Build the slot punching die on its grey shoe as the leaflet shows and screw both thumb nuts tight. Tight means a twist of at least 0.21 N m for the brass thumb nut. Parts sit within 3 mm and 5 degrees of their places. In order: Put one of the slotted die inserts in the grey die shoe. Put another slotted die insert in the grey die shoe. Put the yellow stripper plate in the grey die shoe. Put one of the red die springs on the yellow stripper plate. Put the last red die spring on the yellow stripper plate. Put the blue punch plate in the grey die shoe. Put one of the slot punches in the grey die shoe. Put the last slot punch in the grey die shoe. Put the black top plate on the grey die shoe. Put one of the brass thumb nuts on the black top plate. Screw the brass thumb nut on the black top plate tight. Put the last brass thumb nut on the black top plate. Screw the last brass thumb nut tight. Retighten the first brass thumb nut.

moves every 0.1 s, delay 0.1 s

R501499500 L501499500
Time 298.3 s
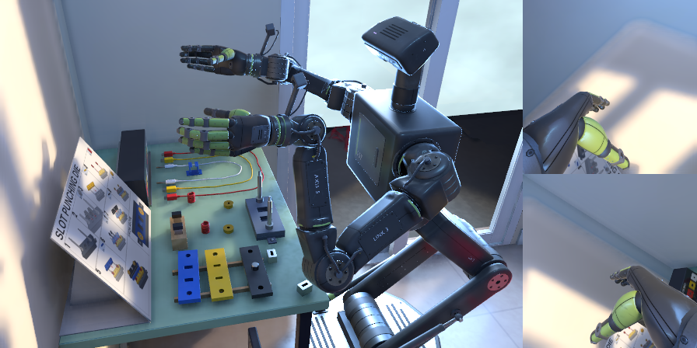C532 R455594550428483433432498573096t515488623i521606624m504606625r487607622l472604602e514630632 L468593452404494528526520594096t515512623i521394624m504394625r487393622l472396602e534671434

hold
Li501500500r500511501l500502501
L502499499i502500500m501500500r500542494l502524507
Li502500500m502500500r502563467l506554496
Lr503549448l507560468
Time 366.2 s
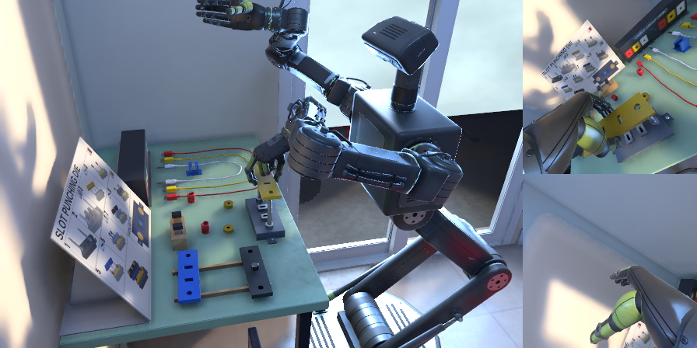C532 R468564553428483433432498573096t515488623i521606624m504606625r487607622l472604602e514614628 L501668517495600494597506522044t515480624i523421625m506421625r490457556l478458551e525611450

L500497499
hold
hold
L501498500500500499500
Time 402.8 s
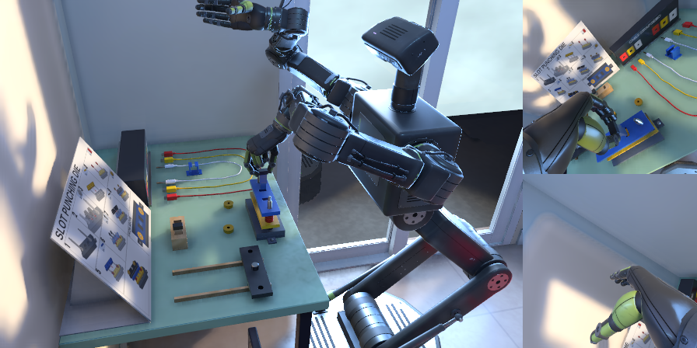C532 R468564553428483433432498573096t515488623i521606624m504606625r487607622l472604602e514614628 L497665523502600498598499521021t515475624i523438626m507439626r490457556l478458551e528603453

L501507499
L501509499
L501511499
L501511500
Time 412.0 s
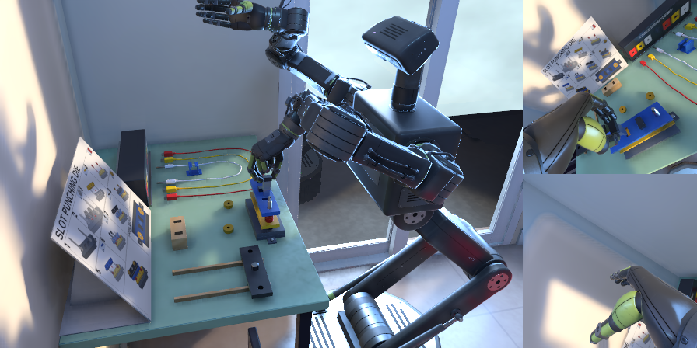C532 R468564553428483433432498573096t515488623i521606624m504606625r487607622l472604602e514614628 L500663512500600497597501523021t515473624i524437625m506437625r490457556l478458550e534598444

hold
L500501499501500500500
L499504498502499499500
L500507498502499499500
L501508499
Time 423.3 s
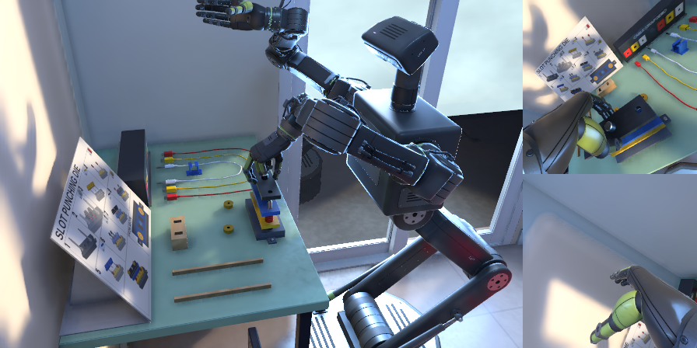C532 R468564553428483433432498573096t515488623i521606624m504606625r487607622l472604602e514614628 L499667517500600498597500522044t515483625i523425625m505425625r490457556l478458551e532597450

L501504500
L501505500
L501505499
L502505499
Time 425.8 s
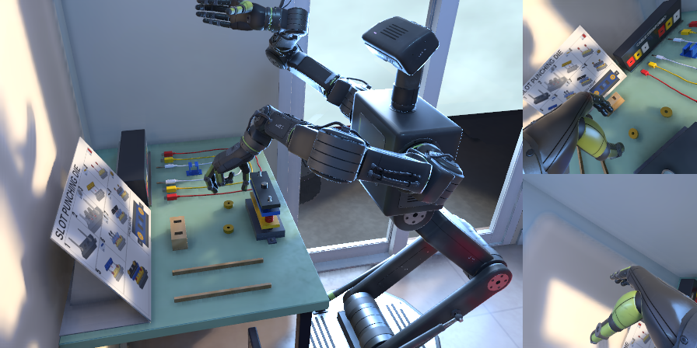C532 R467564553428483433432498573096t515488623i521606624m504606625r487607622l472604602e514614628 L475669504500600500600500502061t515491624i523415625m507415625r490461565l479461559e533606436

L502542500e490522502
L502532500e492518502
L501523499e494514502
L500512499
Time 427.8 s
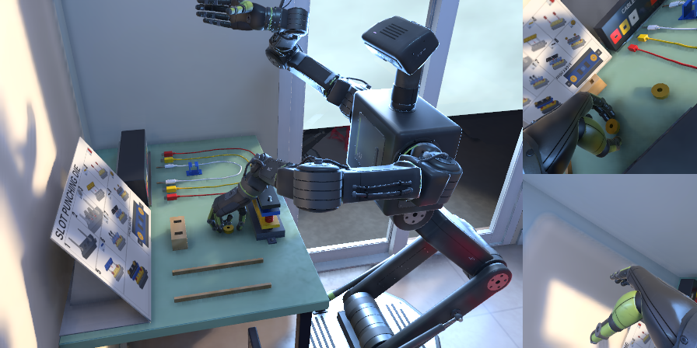C532 R468564553428483433432498573096t515488623i521606624m504606625r487607622l472604602e514614628 L475700504501600500600499501035t515480624i523429625m506430626r490460566l479461559e526623437

Lt500496500i500505500m500506500
Lt500496500i500505500m500506500
Lt500496500i500505500m500506500
Lt499500500i500505500m500501499
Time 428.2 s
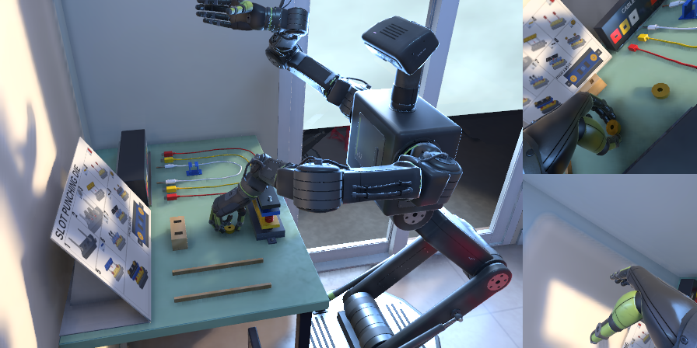C532 R468564553428483433432498573096t515488623i521606624m504606625r487607622l472604602e514614628 L475700504500600500600500501025t516476624i523436625m506437626r490460566l479461559e526623437

Li500505500m500500499
Lt500496499i500501499m500504498
L501497499t501489498i500502499m500506499r500500498l500500499
L501488499t501486497i499503498m499507498r500500497l501500497
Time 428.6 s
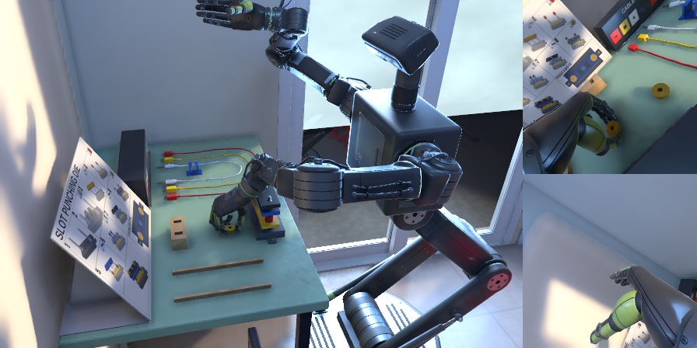C532 R468564553428483433432498573096t515488623i521606624m504606625r487607622l472604602e514614628 L475700504501600500600499501024t515477624i524438625m507438625r490460566l479461559e526623437

L501477500t501488498i499504499e504484500
L502466500i499505499r500500497l501499497e507476500
L503458502500497501500t501488498m500508497r500500497
L508453508500489502500t501487497r500500497l500500498
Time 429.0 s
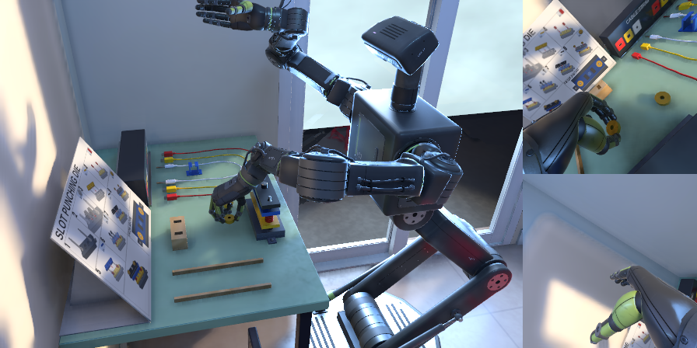C532 R468564553428483433432498573096t515488623i521606624m504606625r487607622l472604602e514614628 L475689504500600500600500501022t516475624i523438625m506438626r490460562l479460556e528617437

L514453515502480504500t501486496i499506498m500509496r500500497l500500498
L519463520506474509500t500485496l500500498e500474527
L522473523509470513500r500499497l500499498e498478533
L523479525510468510500l500499498
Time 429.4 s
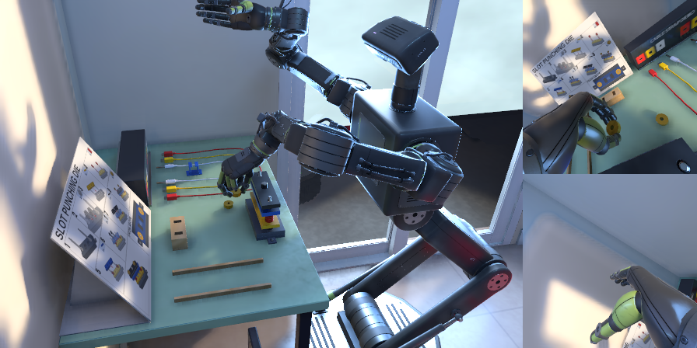C532 R468564553428483433432498573096t515488623i521606624m504606625r487607622l472604602e514614628 L480672511489599505594509532021t516475624i523439625m506438626r491460559l479460553e529606444

L522482525509467503500
L519484525503467492500r499499499l500499499
L517485525498469483500e492504552
L517488525497471482500
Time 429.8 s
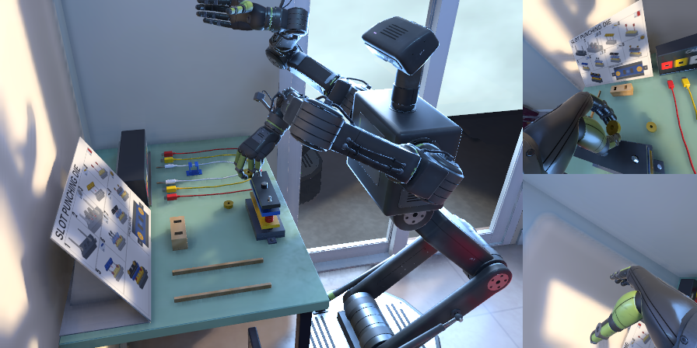C532 R468564553428483433432498573096t515488623i521606624m504606625r487607622l472604602e514614628 L489664523487599506568504573021t516475624i523439625m506438626r490459557l478459551e526602462

L517493522497473487500r500498499
L513503516498480494500
L509512509499488498500
L505511503500494499500
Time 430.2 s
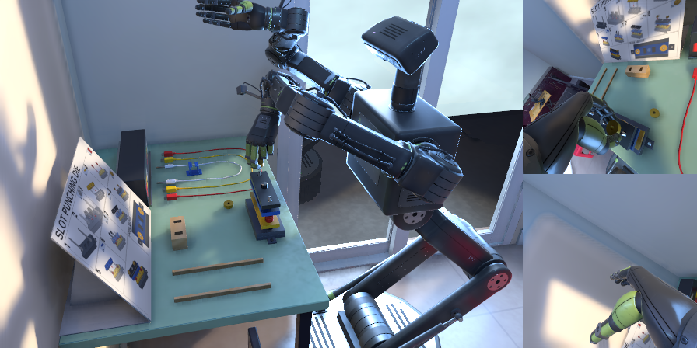C532 R468564553428483433432498573096t515488623i521606624m504606625r487607622l472604602e514614628 L495664531501600502539498592021t516475624i523439625m506438626r490457556l478459551e524605481

L502505501501497500500
L501502500
L501500500500500500500
hold
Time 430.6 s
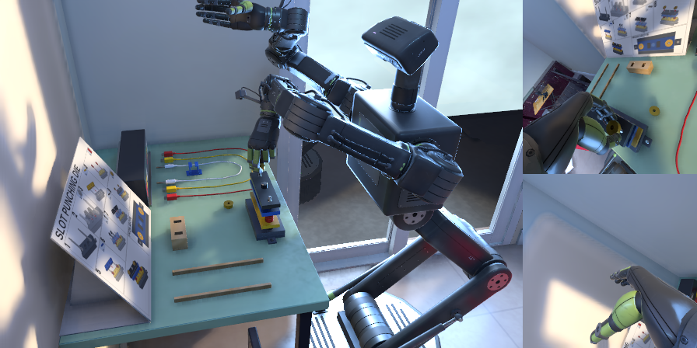C532 R468564553428483433432498573096t515488623i521606624m504606625r487607622l472604602e514614627 L496667532502600502535497594021t516475624i523439625m506438626r490457556l478459551e524607483

hold
hold
L501499500499500500500
L501500500
L501501500499500499500
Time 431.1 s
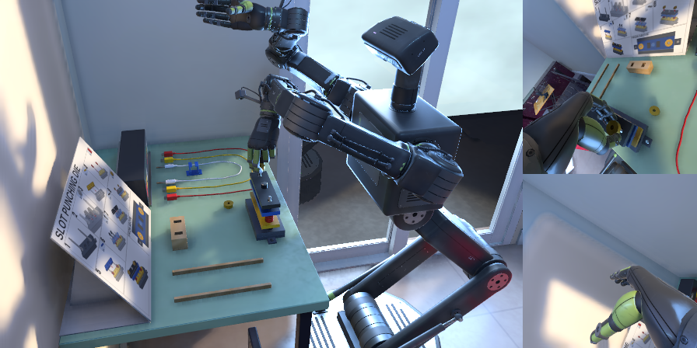C532 R468564553428483433432498573096t515488623i521606624m504606625r487607622l472604602e514614628 L495666532502600501535498594021t516475624i523439625m506438626r490457556l478459551e524607483

L501503500
L501504499
L501504499
L501503499
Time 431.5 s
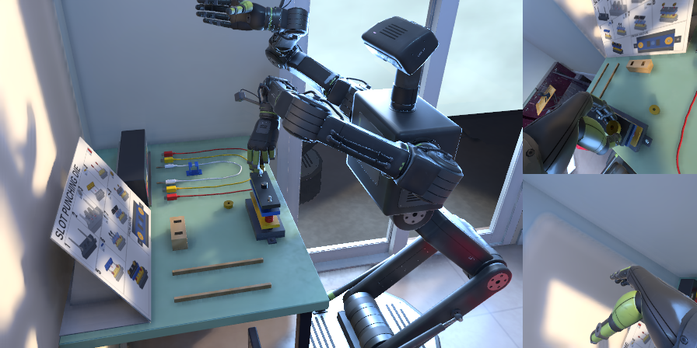C532 R468564553428483433432498573096t515488623i521606624m504606625r487607622l472604602e514614628 L495668533503600500535499594021t516475624i523439625m506438626r490457556l478459551e523608484

L501504499
hold
hold
hold
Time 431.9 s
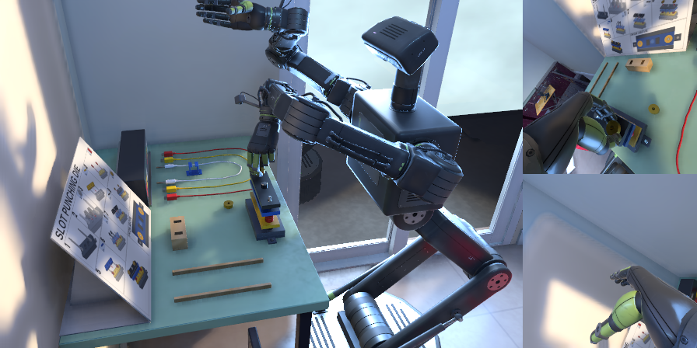C532 R468564553428483433432498573096t515488623i521606624m504606625r487607622l472604602e514614627 L495670533503600500535499594021t516475624i523439625m506438625r490457556l478459551e523609484

L501499499500510500500t500483495i499506498m500510496
L501499499500521500500t500482495
L500499500501536501500e501491480
L500499500501548500500t499482495e498498468
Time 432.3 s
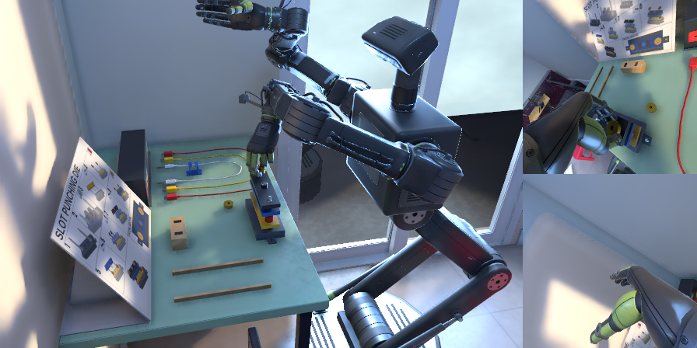C532 R468564553428483433432498573096t515488623i521606624m504606625r487607622l472604602e514614627 L495670533503600500549499587021t516475624i523439625m507439625r490457556l478459551e523609482

L501499501500554500500e495507460
L501499501500555500500
L501499501501555500500
L502499501501555500500e503512452
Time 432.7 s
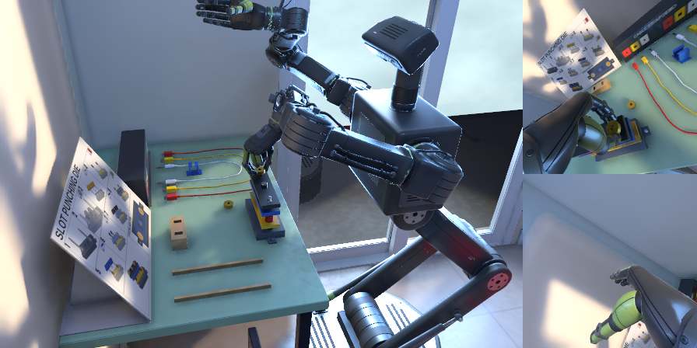C532 R468563553428483433432498573096t515488623i521606624m504606625r487607622l472604602e514614628 L495670533503600497596498529021t516475624i523439625m507439625r490457556l478459551e522609466

L502499501501555500500
L503500500501555500500
L503499500501551500500e505520467
L503499500500547500500
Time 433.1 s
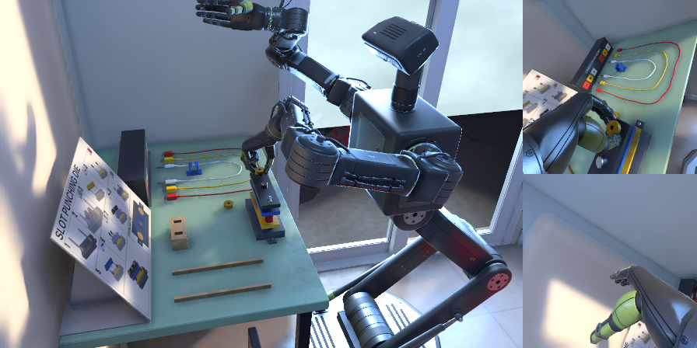C532 R468564553428483433432498573096t515488623i521606624m504606625r487607622l472604602e514614628 L495670534500600496587498450021t516475624i523439625m507438625r490457556l478459551e524616446

L502499500500545499500
L502499499501544499500
L503499499501544499500e495524501
L502499499500545500500
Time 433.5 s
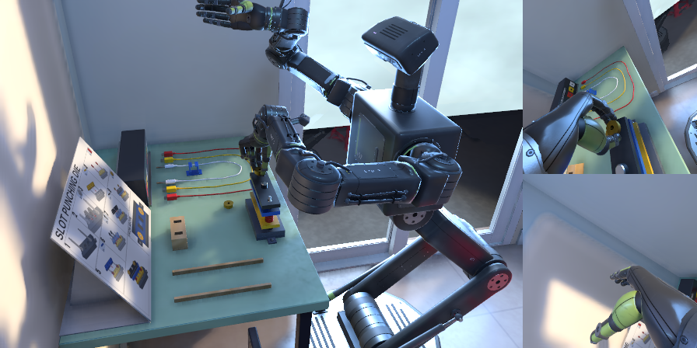C532 R468564553428483433432498573096t515488623i521606624m504606625r487607622l472604602e514614628 L496670534498600496536497407021t515475624i523439625m507438626r490457556l478459551e524626440

L502499499500548500500m499511495
L502499498500550500500e489517529
L502499498500553500500
L502499498501540500500
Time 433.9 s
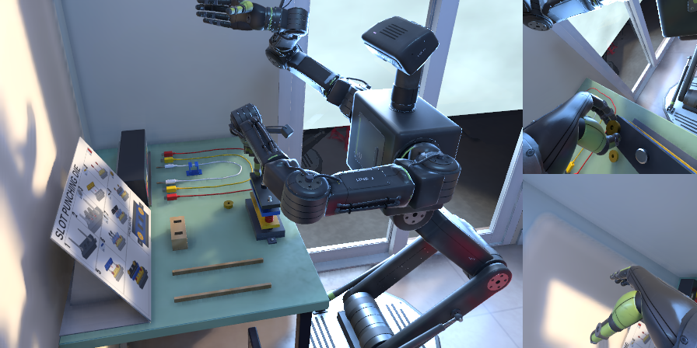C532 R468564553428483433432498573096t515488623i521606624m504606625r487607622l472604602e514615628 L496670534496600498468497405021t515475624i523439625m506438625r490457556l478459551e520635447

L502499499501517500500
hold
hold
Lt500484496m500510496
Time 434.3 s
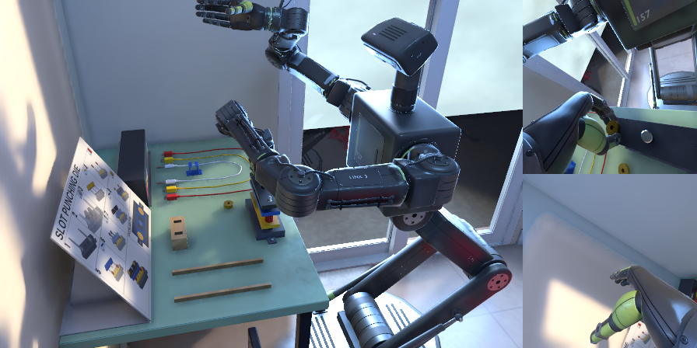C532 R468564553428483433432498573096t515488623i521606624m504606625r487607622l472604602e514615627 L497670534496600500437498423021t515475624i523439625m506438625r490457556l478459551e518637455

L501499499499501500500t500493498i500502499m500505498
Lt500501500i500499500m500499500
Lt500502500i500497500m500497500
Lt500504500i500495500m500495500
